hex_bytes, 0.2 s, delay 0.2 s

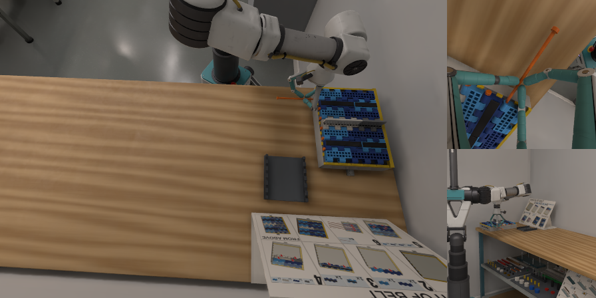R 290 660 426, 1 100 0, 4 0 100, 8, tips 0 -11 167, 9 6 166, -8 5 167. Base. Camera 682, 0 94 34, 100 0 0

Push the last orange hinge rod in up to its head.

800800800800800800C5B800800800800800800800800800800800800
